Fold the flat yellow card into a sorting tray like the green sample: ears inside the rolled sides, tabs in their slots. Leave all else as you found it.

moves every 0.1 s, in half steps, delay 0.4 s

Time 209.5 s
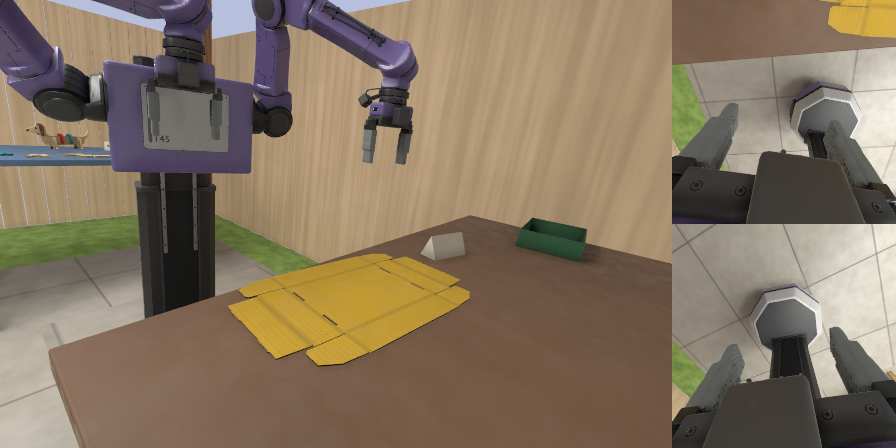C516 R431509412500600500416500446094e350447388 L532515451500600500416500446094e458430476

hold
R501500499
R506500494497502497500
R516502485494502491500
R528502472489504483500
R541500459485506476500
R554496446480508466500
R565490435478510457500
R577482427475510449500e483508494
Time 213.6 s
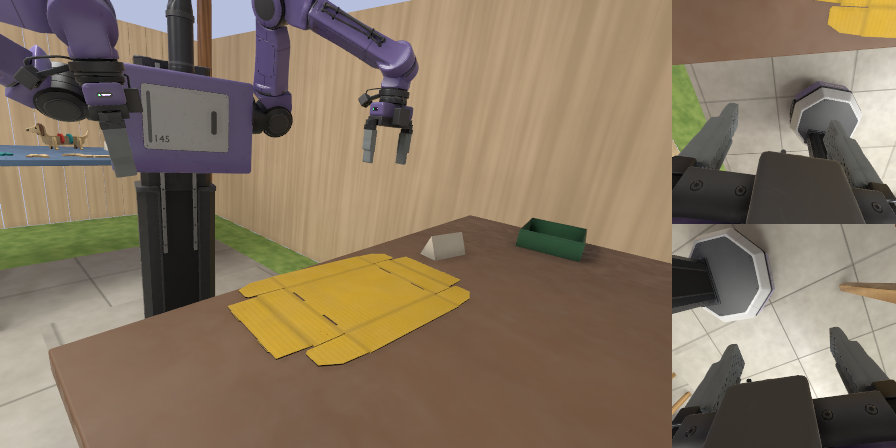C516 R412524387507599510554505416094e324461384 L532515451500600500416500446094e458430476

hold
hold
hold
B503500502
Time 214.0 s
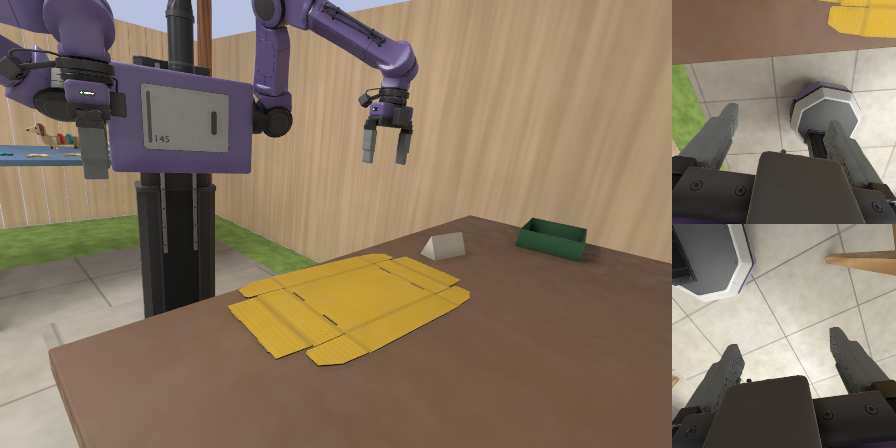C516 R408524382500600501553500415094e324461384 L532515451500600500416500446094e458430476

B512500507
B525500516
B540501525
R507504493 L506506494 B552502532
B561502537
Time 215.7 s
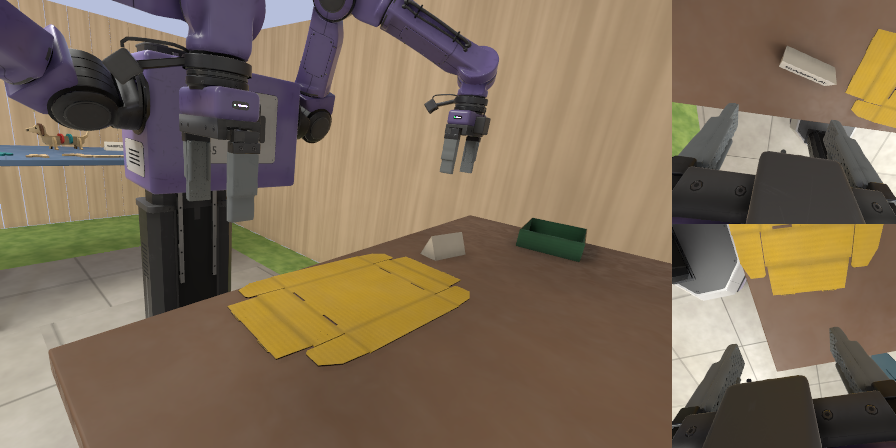C516 R469525345500600501572501430094e387461328 L574515442500600500431500428094e495430449

hold
hold
hold
R500504500500502500500 L482502483
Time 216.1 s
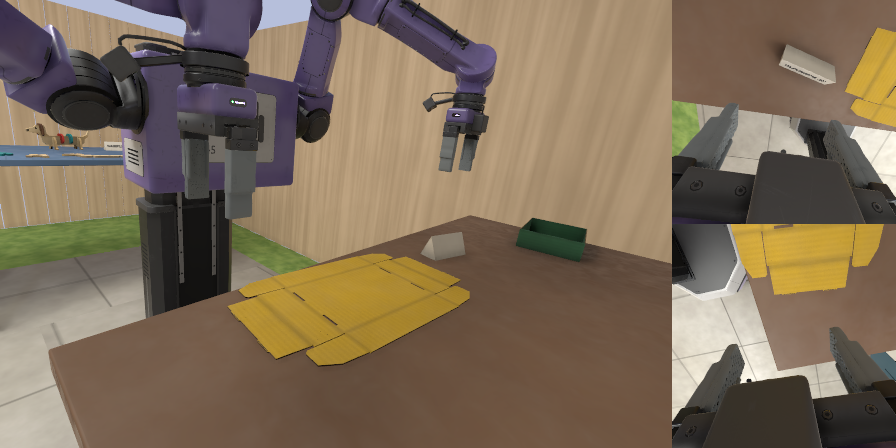C516 R468524346500600500571500430094e386461329 L573515442500600500431500428094e495430449

R502508496500504500500 L464510461e476496498
R502516496500506500500 L437520428501502502500e467490511
R501520495500510500500 L414532405e473484526
R500524496500512500500 L399542388502504503500e483482534
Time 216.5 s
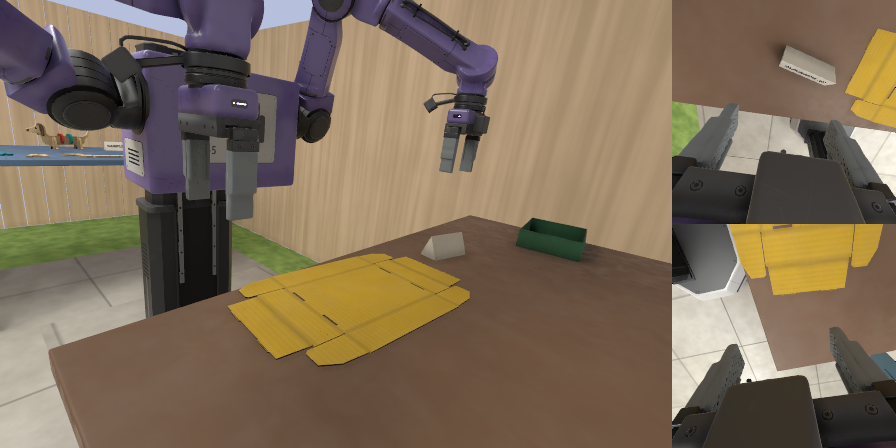C516 R468524346500600500571500430094e386461329 L573515442500600500431500428094e494430449

R501526495500512500500 L392550381502504503500e498486532
R502526496500512500500 L391556379502504503500e508494514
R504526495500512500500 L391562379501504502500e522502501
R504526495500512500500 L391566379501504502500e532510487
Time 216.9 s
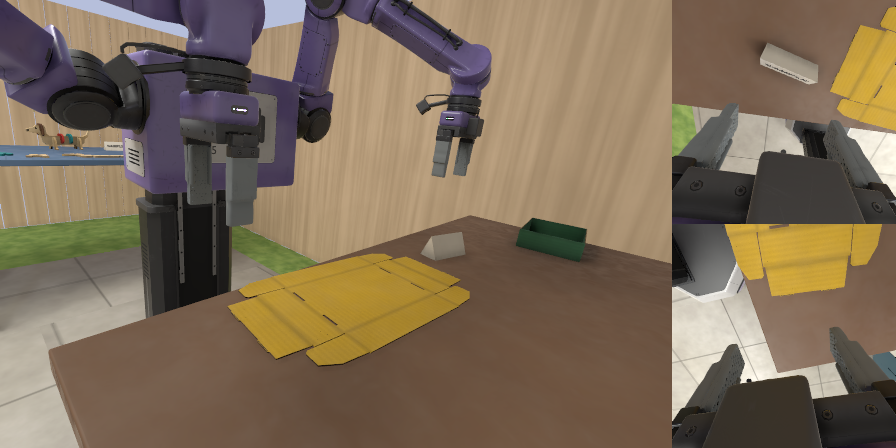C516 R468527345500600500569500427094e387461328 L563518431499600501430500428094e490428452

R501526495500512500500 L392570381501504502500e540520473
R501526495499512498500 L393576382500504504500e548530459
R501526495499512498500 L397580385500504504500e546540444
R501526495499512498500 L401586392500504504500e544550434
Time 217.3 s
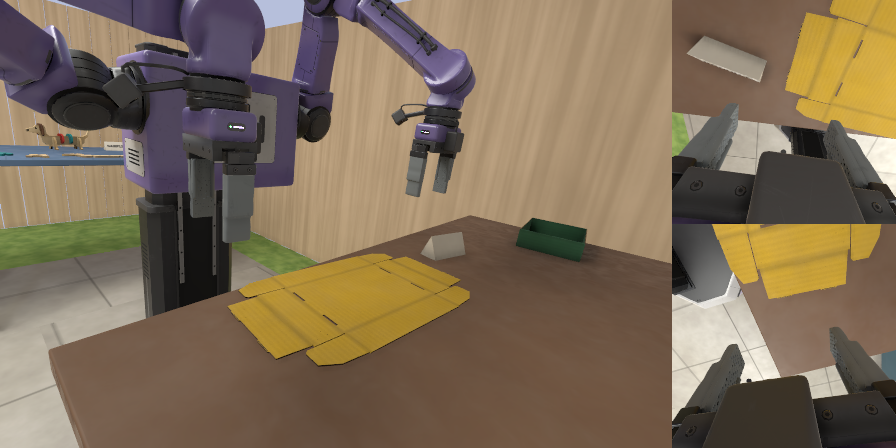C516 R469531344500600500563500423094e388462328 L546528411499600503429501430094e492428452

R502524496500512500500 L411588400e536558429
R502520496 L429580422e531556439
R502514496500506500500 L449564442498502501500e527548453
R501508497500504500500 L471540468
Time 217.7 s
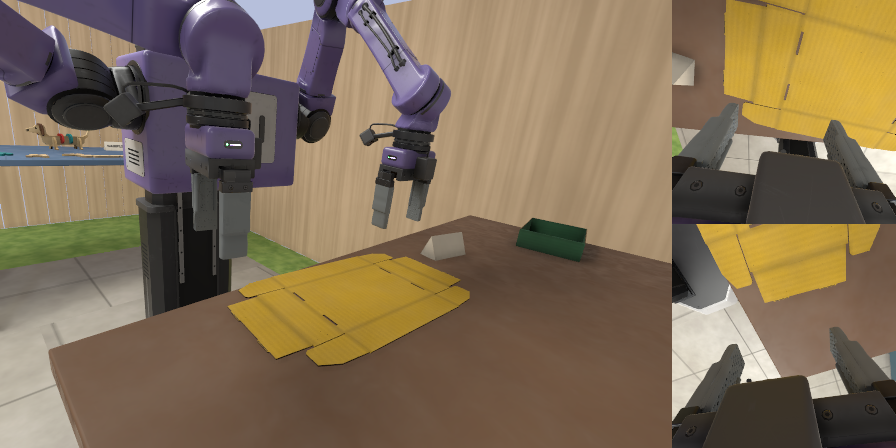C516 R469535344500600500558500418094e388464327 L529540392497600504427501432094e499433444

L486520485
hold
R501500502
hold
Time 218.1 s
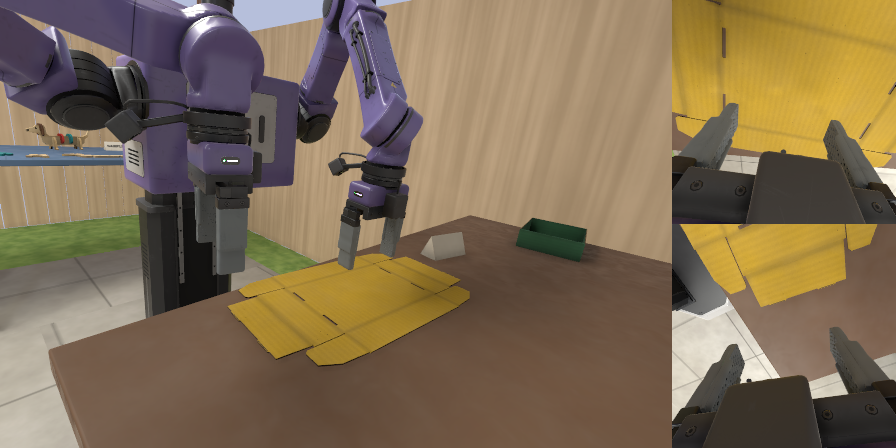C516 R469539343500600500554500416094e389464327 L518552379497600505426501433094e503442436

hold
L491510501500502500500
L483520499500504500500
L483532499e508516486
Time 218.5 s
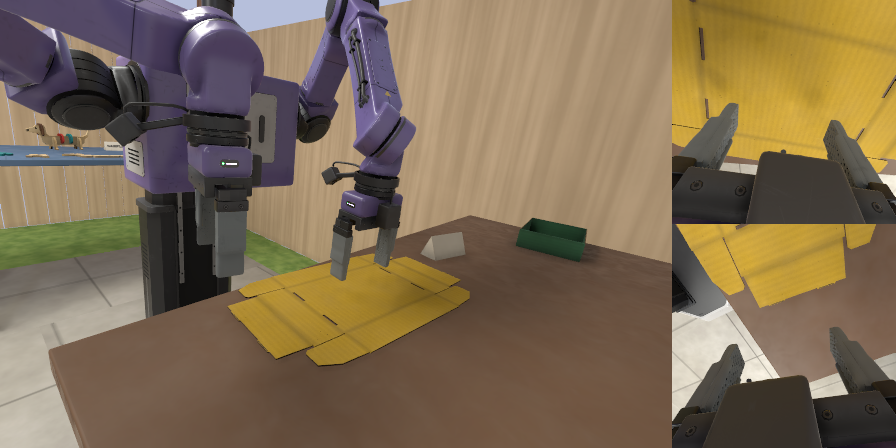C516 R469539343500600500553500415094e389464327 L517554378496600504426500433094e503442435

L489538497500504500500e521522488
L497536499
L500532500
hold
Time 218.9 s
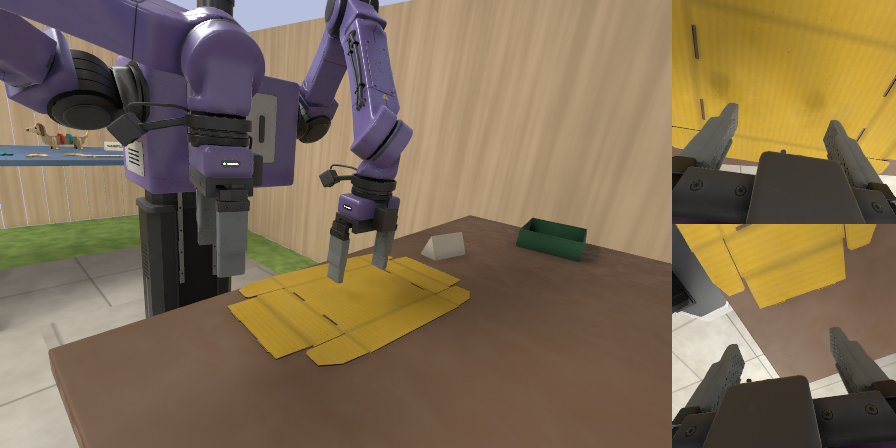C516 R470539343500600500553500415094e389464327 L515556377497600504425500434094e503443434

hold
hold
hold
R499500498 L497508495
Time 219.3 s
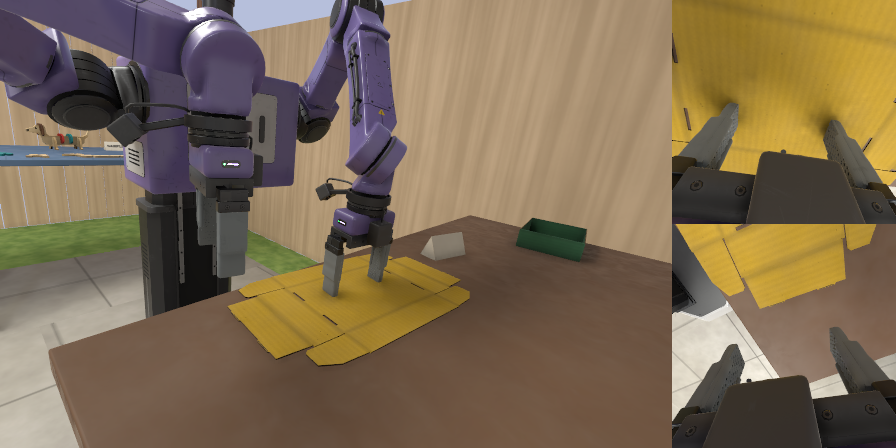C516 R470539343500600500553500415094e389464327 L515561377497600504424500435094e506446432

R497498499 L494510487
R495496499500502500500 L492510472e507520484
R493494500 L489510460e515528482
R493494500 L489510451e514534477
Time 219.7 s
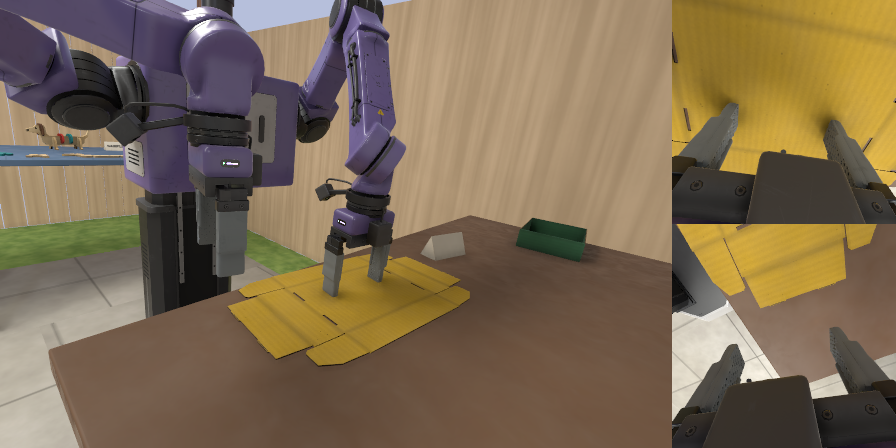C516 R469539343500600500553500415094e389464327 L515561377497600504424500435094e506446432

R493494500500502500500 L489510443e513538476
R493494500 L488510442e514542473
R493494500 L488510442e517544473
R495494499 L490510450e514542477
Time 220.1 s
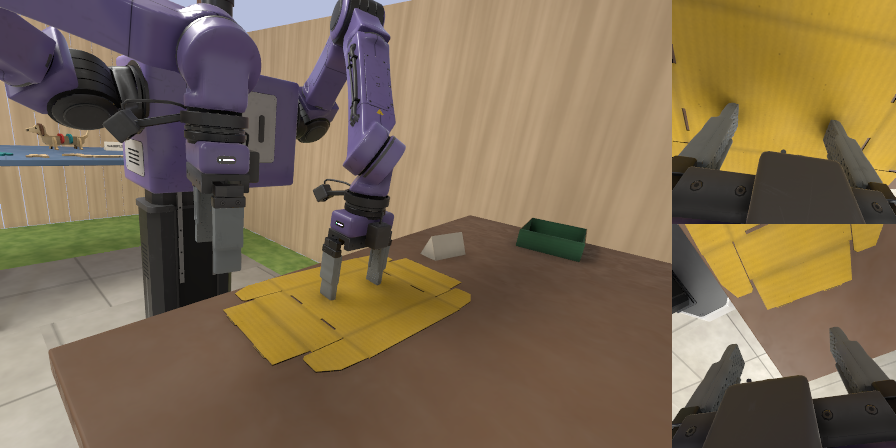C516 R468538343501600500552500415094e388464327 L514561372497600504424500435094e507449430

R496496498501502502500 L491510459e512536481
L495510473e505526485
hold
R501502497500500500500
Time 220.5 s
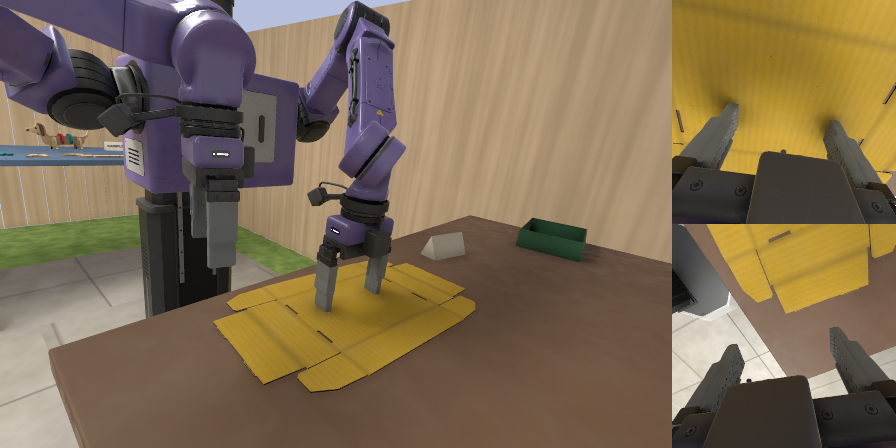C516 R467537344501600500552499415094e386464327 L512561363496600504424500435094e510455427

L500510496
hold
hold
hold
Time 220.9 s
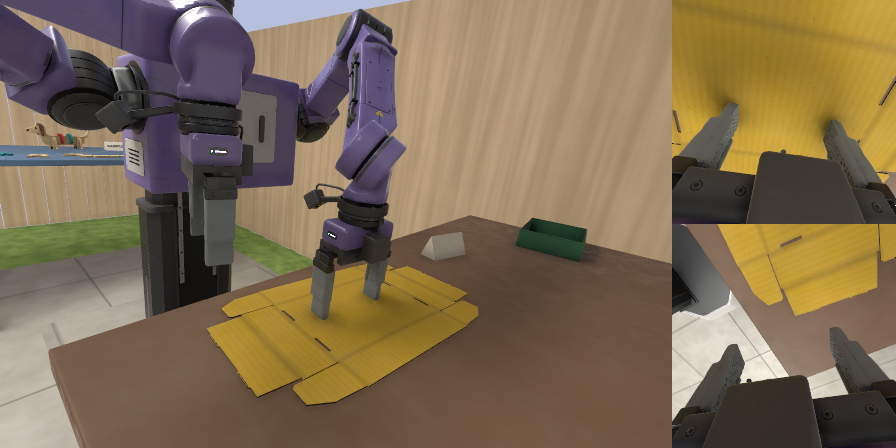C516 R466536344500600500551500414094e386464327 L511561360497600504424500435094e511457426

hold
R502502496
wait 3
R517510508500498500500 L504496500
R535518523500494500500 L511480503500500500500
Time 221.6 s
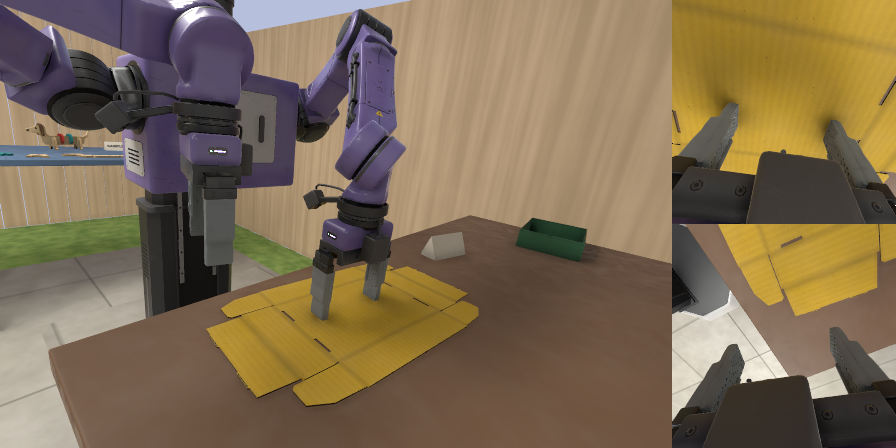C516 R466536343500600500551499414094e386464327 L511561360497600504424500435094e511457426

R562538544499490498500 L524460509499500498500
R581552563496486498500e608496497 L539444518495500496500
R587566573496484498500 L554454530495500496500
R587572573496484498500 L563476534494500494500
R573566559498486497500 L558502530
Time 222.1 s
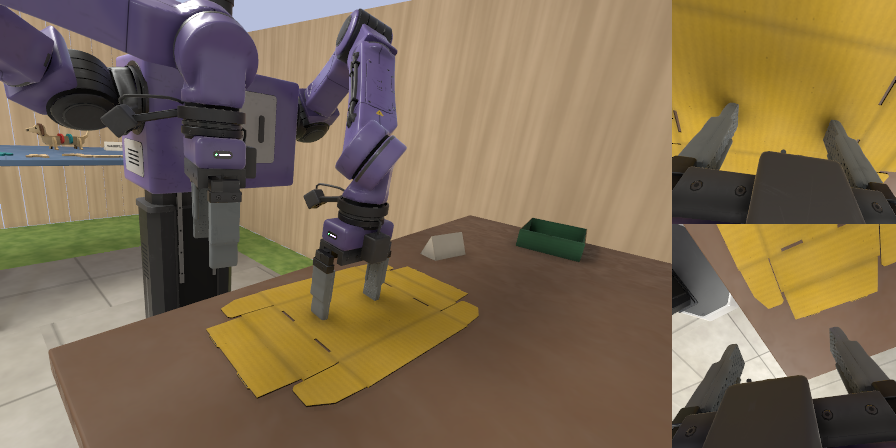C516 R469538345500600500553500415094e392463327 L512560360497600504424500435094e511456427

R555556544500488496500 L541520522496500498500
R532548525 L523534512
R512544512e527526498 L508544505
R504542502e516526495 L501544502
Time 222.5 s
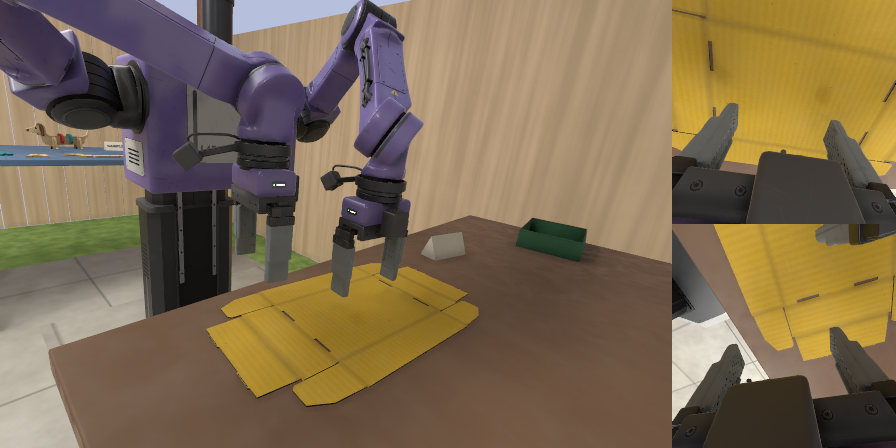C516 R483548357501600497560498420094e412464329 L521553365499600501424500435094e514450433

R502538499500500500500e510524494 L500540500
R502530496 L500530500
R504520495 L500524500
R510510489
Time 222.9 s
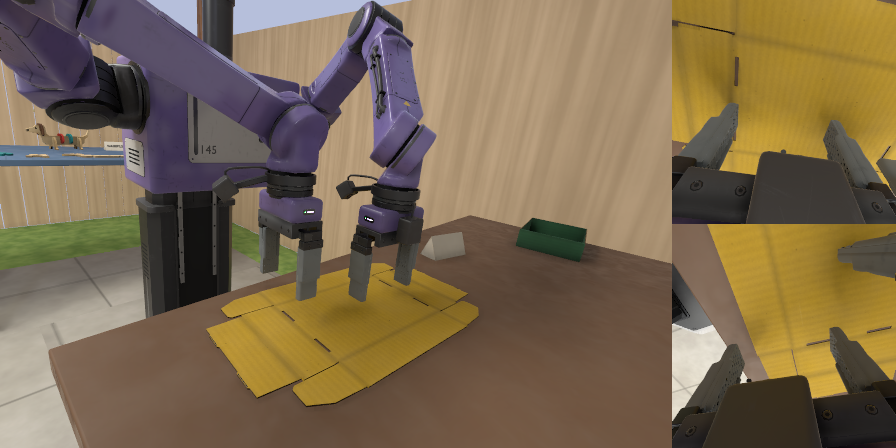C516 R488556361502600497563497422094e418467329 L525558367500600500424500435094e516452432

R516504483 L500526500
R514502484
hold
hold
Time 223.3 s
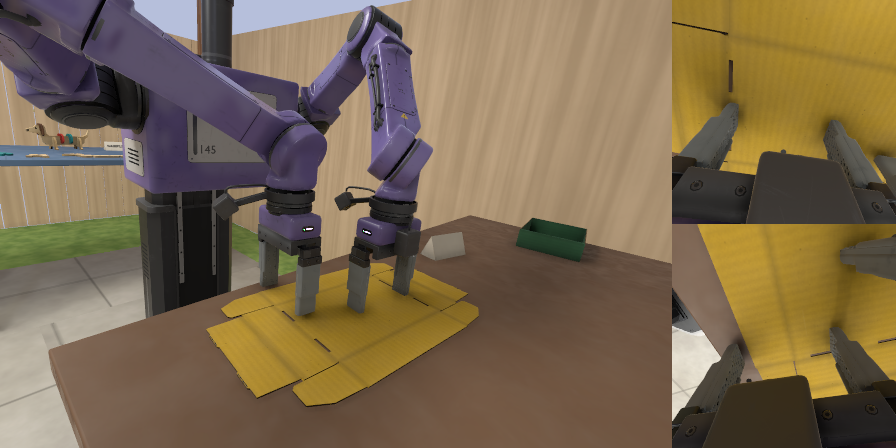C516 R488561361502600497563497422094e420470328 L525561367501600499424500435094e516454431

hold
R506500491502500496500 L500528500
R508500490505500492500
R508498490509502488500
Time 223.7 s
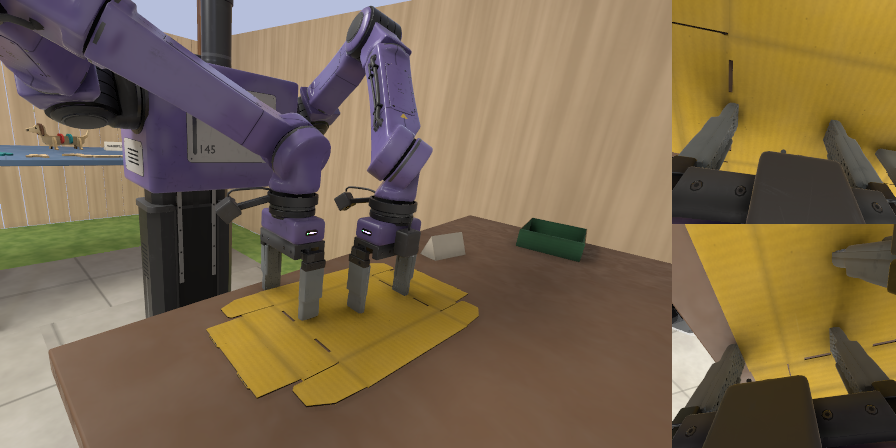C516 R490561359502600498563497422094e420470329 L525561367501600499424500435094e516454431

R508498490511502484500
R508498490512502481500
R508498490512500481500
R509498492508492486500
R510498494503488489500
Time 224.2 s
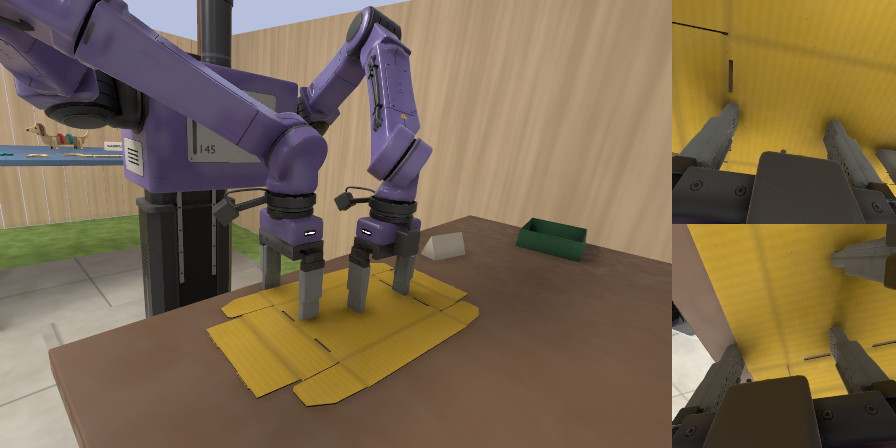C516 R490561359506600501563497422094e417471327 L525561367501600499424500435094e516454431

R512492493492488495500e497500499
R513486490483494499500
R513480487479500504500
R516476483478504506500
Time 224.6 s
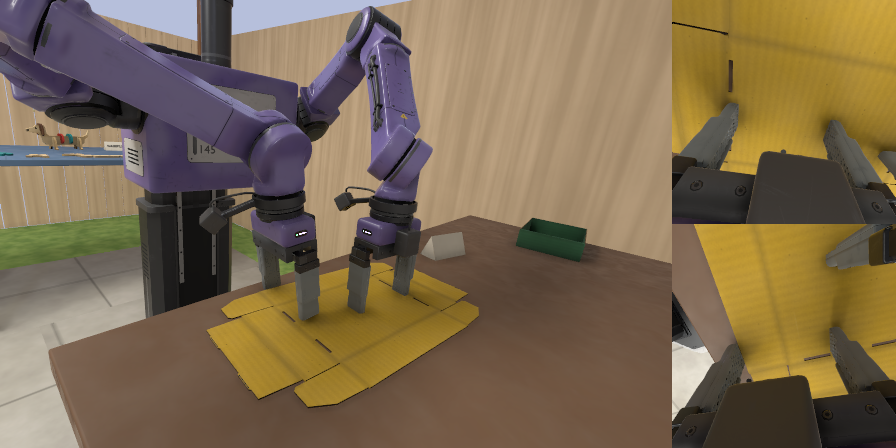C516 R490560359515599508564496423094e411474325 L525561367501600499424500434094e516454431

R518474480482506513500
R515474479491506520500
R521478473500504519500
R529482466508502516500
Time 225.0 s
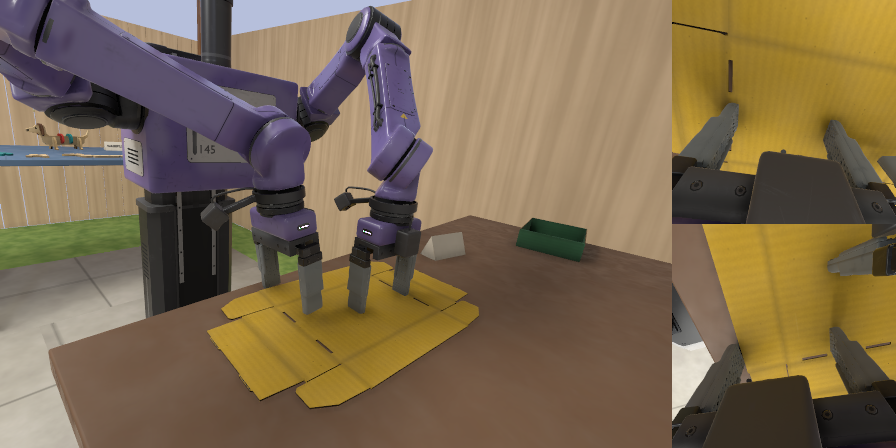C516 R491558359515599500567490426094e414471326 L525561367501600499425500434094e516454431

R535492458
R539500453e521520499
R541510452
R537520454
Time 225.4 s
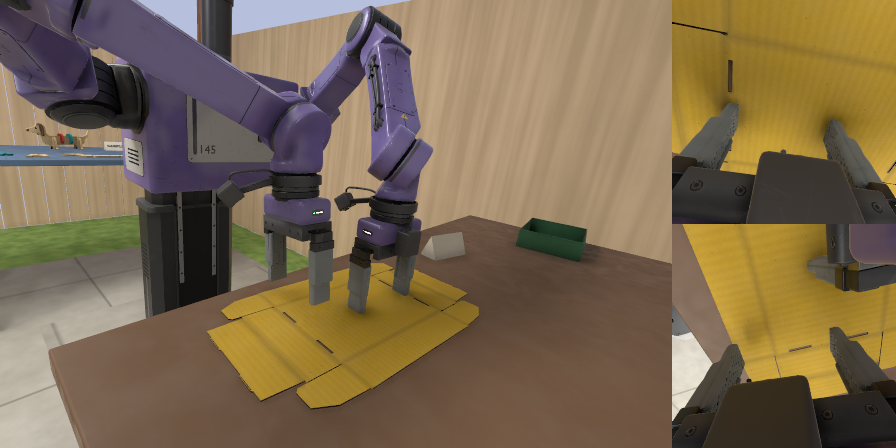C516 R494553355506600495565492425094e419467329 L525561367501600499425500434094e516454431

R533528461
R525532471
R516532481
R511528487
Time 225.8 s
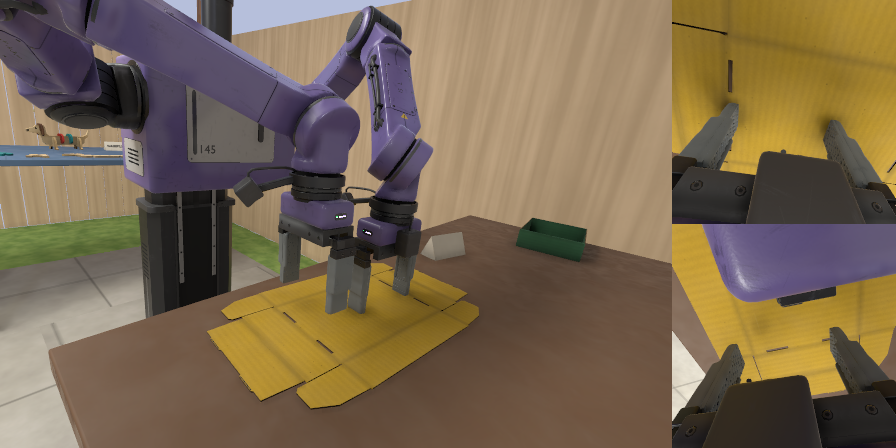C516 R500553349503600498565497424094e423470329 L525561367501600499425500434094e516454431

R506522491
R506518494
hold
R503508498
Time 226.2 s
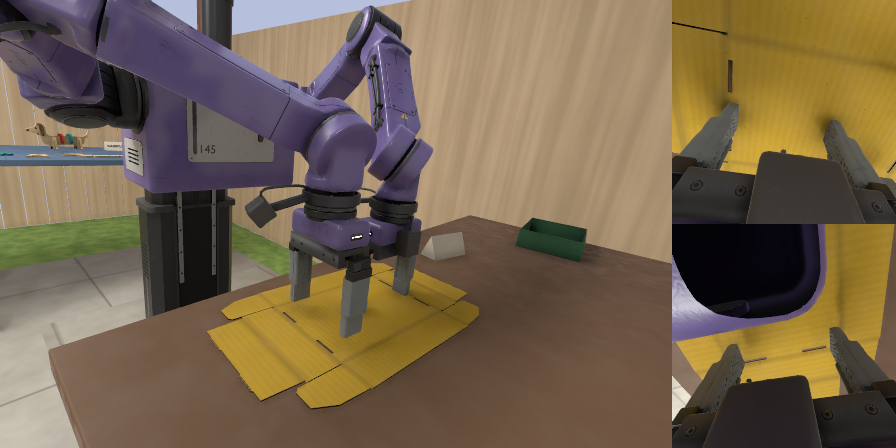C516 R503558344503600498565497424094e425474329 L525561367501600499425500434094e516454431

hold
hold
hold
hold
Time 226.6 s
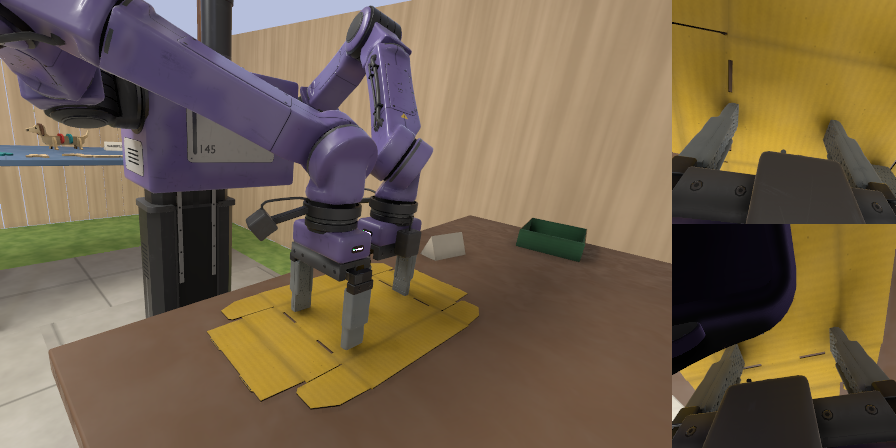C516 R503560344503600497565496424094e426474329 L525561367501600499425500434094e516454431

R507504496
hold
hold
hold
hold
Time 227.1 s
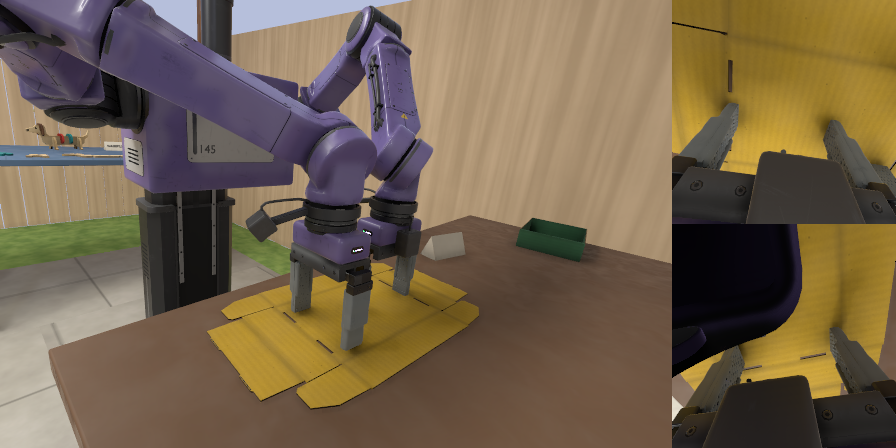C516 R503560344503600497565496424094e426474329 L525561367501600499425500434094e516454431

R501478497501502502500e493492500
R496452500501504502500e484478500
R483434518e472464501
R466438537
R448460560
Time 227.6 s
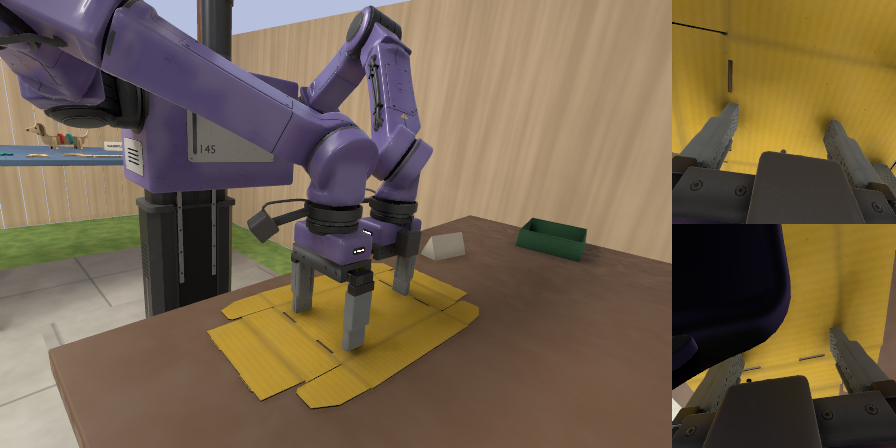C516 R504560344503600497565496424094e426474329 L525561367501600499425500434094e516454431

R437488573
R439524572e475486497
R449550559e490506495
R469566538e502522492
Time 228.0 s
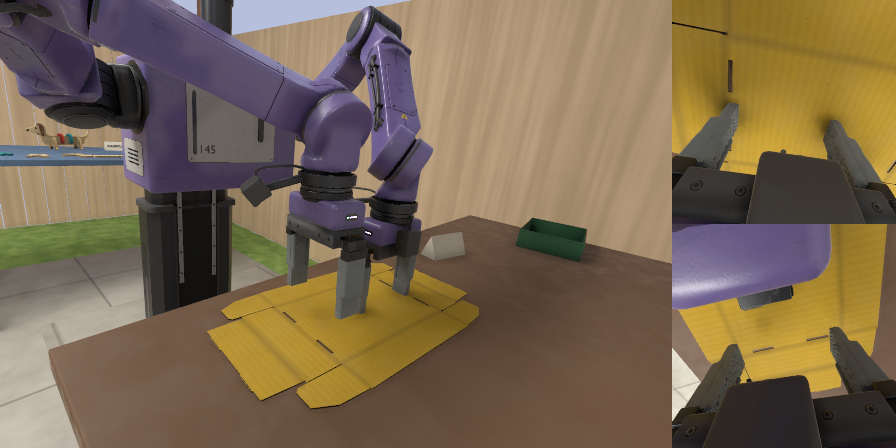C516 R499549349503600497564496423094e421468329 L525561367501600499425500434094e516454431

R486566516
R499554503
R506536494
R512518488
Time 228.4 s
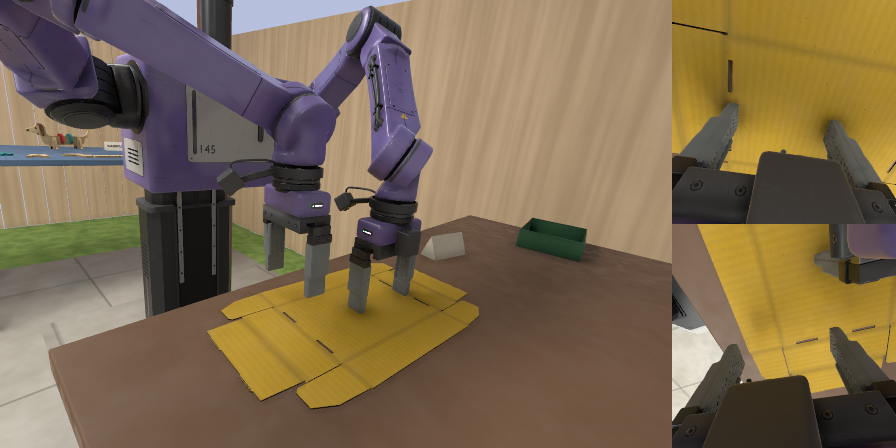C516 R489554359503600497564496423094e418467329 L525561367501600499425500434094e516454431

R516506483
R515502482
hold
hold
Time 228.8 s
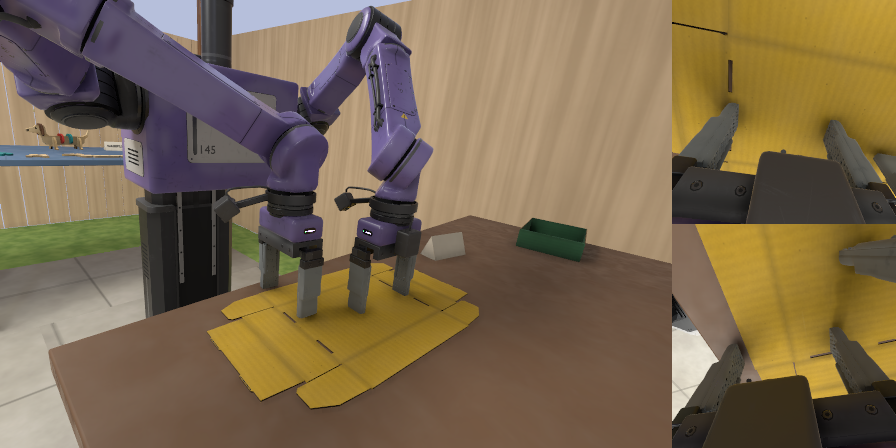C516 R489561360502600498564497423094e420470328 L525561367501600499425500434094e516454431

hold
R510500489500500496500
R512500488503500493500
R511500487509502488500
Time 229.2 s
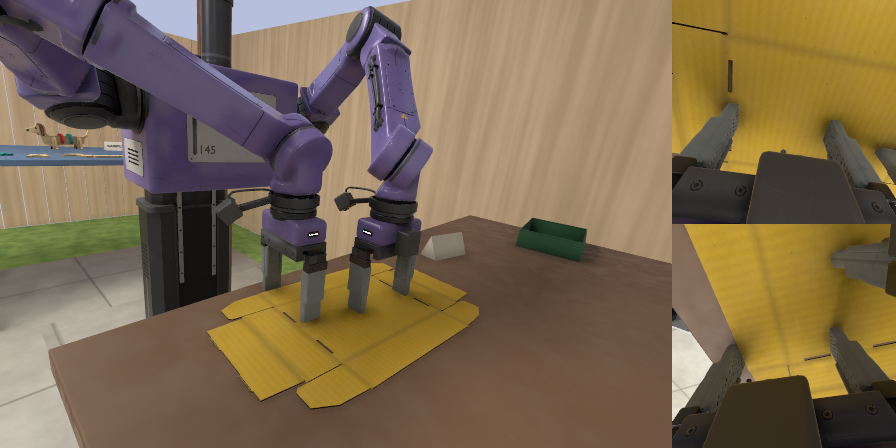C516 R490561359502600498564497423094e420470328 L525561367501600499425500434094e516454431

R511498487511502484500
R510498489514502480500
R510496489513500478500
R512498493508494483500
R515496493501488490500e480514491
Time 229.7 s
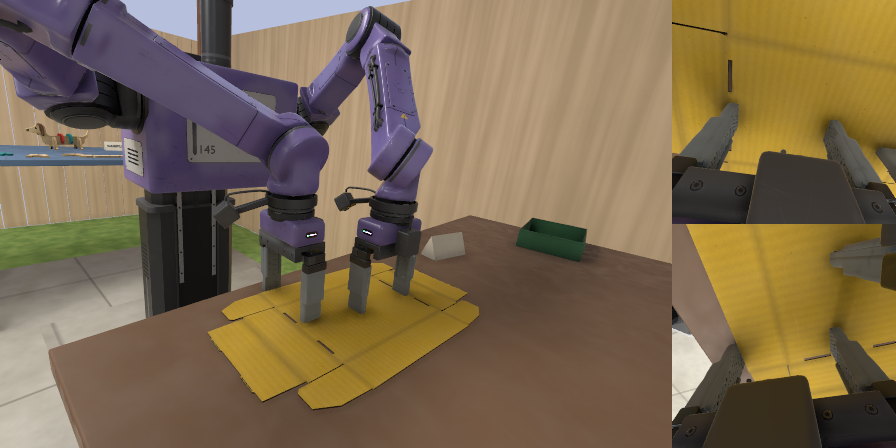C516 R490561358506600502564498423094e417472327 L525561367501600499425500434094e516454431

R514492492490490495500
R514486489483496499500
R515478486478502502500
R517474482478504506500
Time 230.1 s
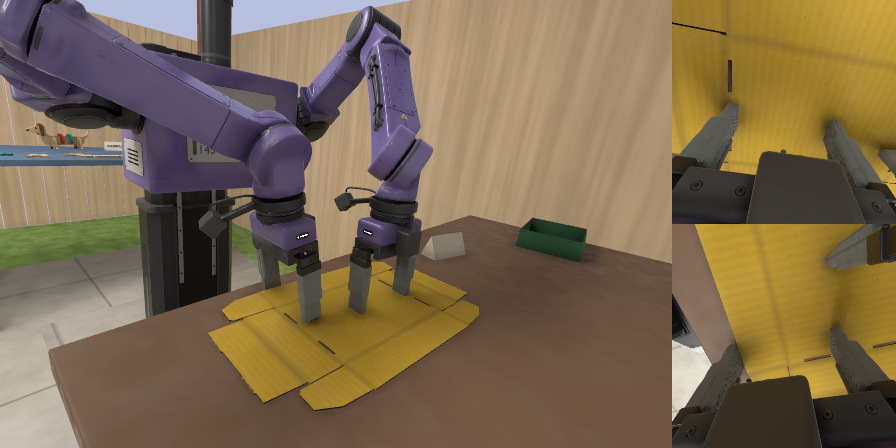C516 R491560358515598509567496425094e411474324 L525561367501600499425500434094e516454431

R520472479482506513500
R524474474489506516500
R529478466496506516500
R536484459503504512500
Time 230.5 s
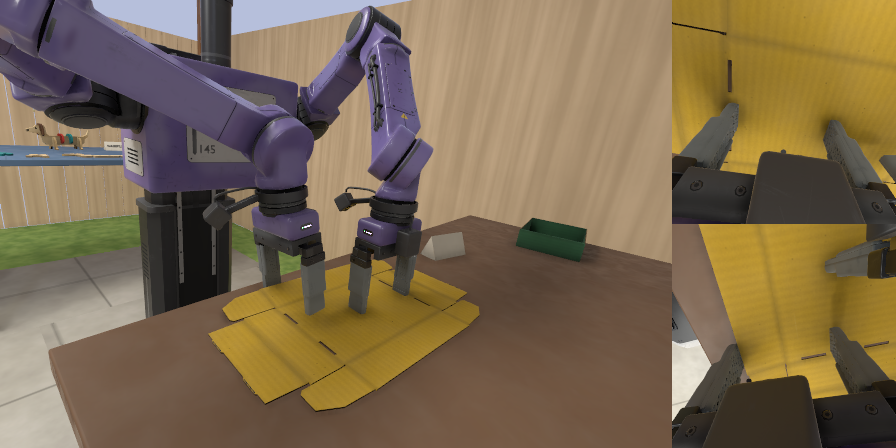C516 R491557358514599500568490427094e414471326 L525561366501600499425500433093e516454431

R543494451504504507500
R545504447
R544512450e523524500
R542520453
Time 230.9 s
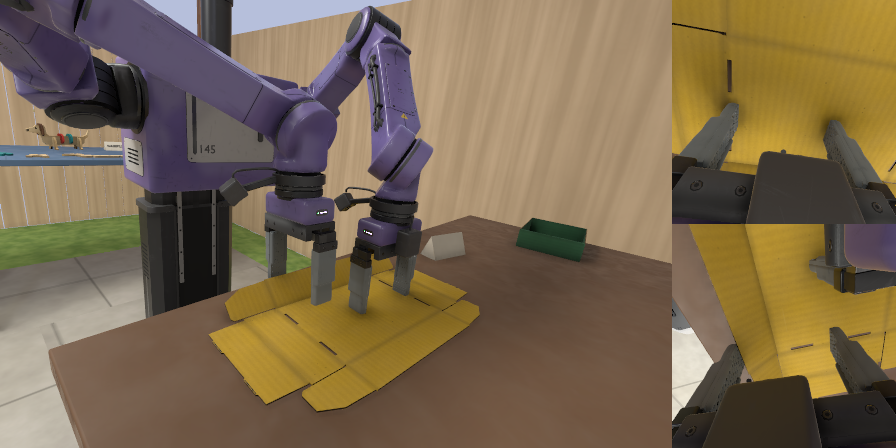C516 R494553355504600496567495426094e419468329 L525561366501600499425500433093e516454431

R534528460
R528534469
R519532477
R514530484
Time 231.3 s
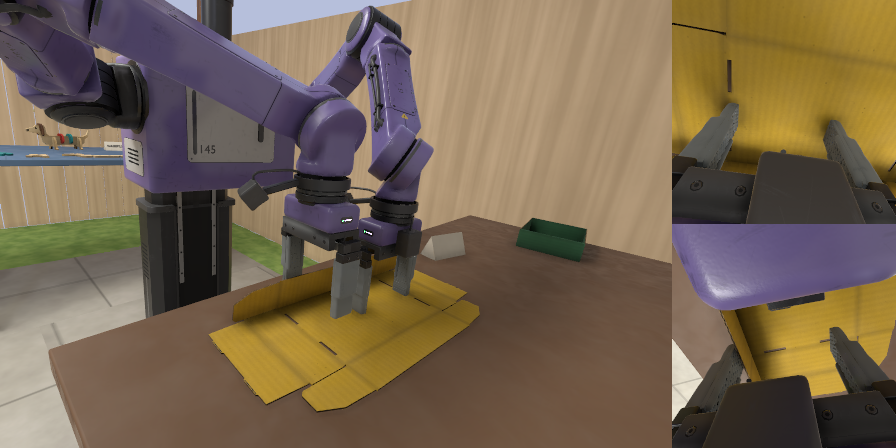C516 R501553347502600498567497425094e423471329 L525561366501600499425500433093e516454431

R512530486
R511532487
R509530488
hold
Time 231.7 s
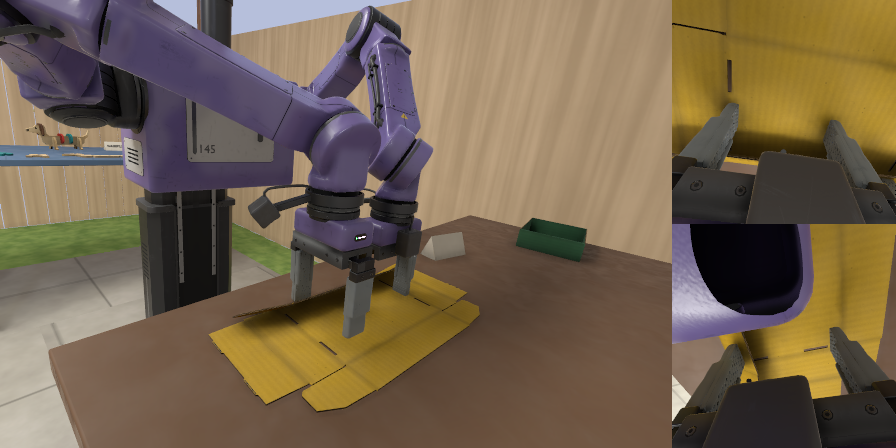C516 R503556345501600499567498426094e426474330 L525561366501600499425500433093e516454431

hold
hold
hold
hold
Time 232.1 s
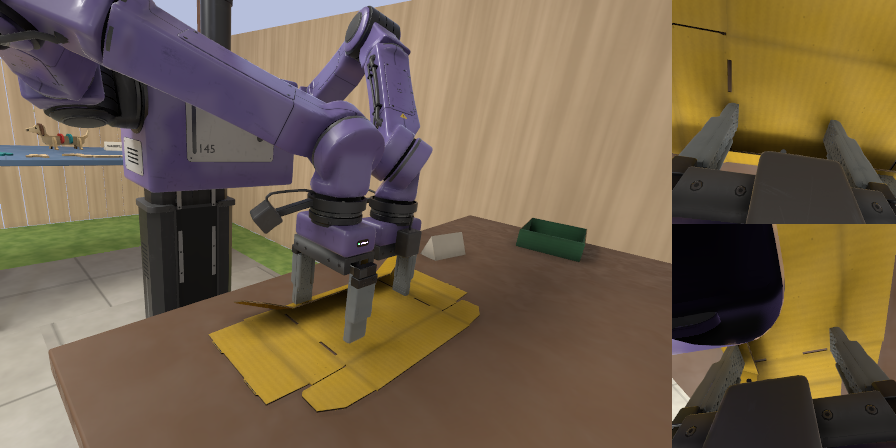C516 R504557344501600500567500426094e427475330 L525561366501600499425500433093e516454431

hold
hold
hold
hold
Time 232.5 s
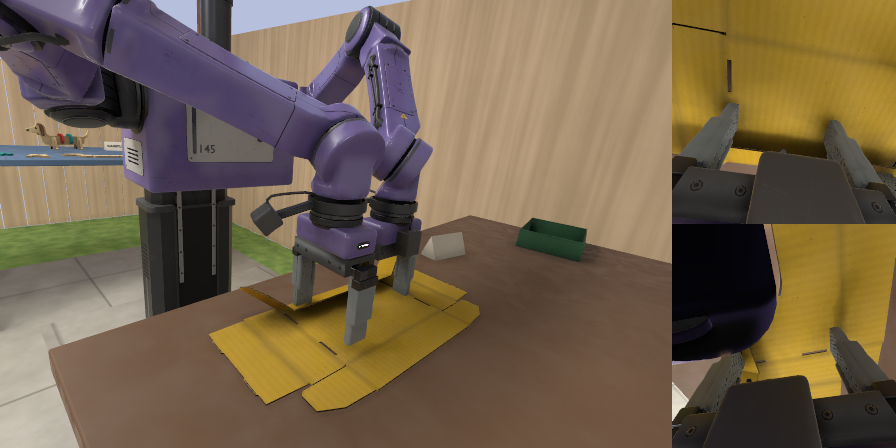C516 R504558344501600500567500426094e427475330 L525561366501600499425500433093e516454431

hold
hold
hold
hold
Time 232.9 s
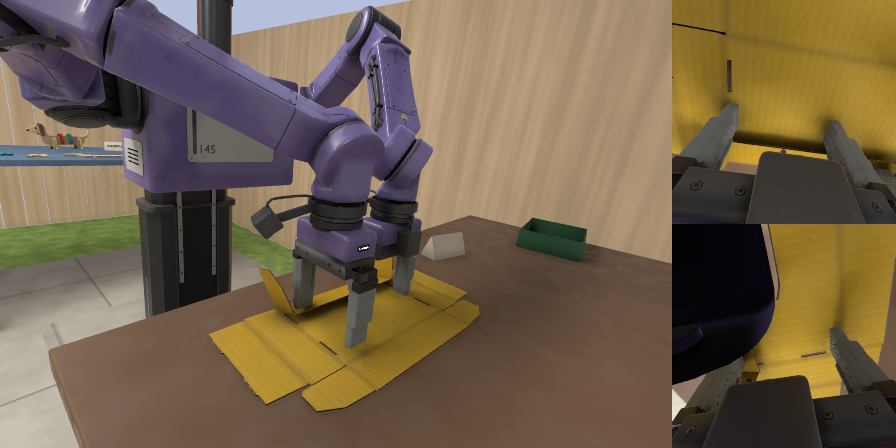C516 R504559344501600499567499426094e427475330 L525561366501600499425500433093e516454431

hold
hold
hold
hold
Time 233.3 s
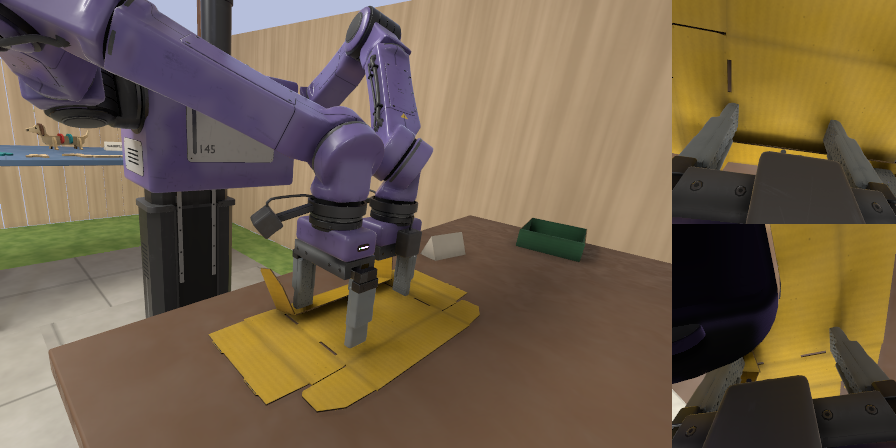C516 R504559344501600499567498426094e427475330 L525561366501600499425500433093e516454431

R508502490496498498500
R512488486496496498500
R520478479500496500500
R528474469501498502500
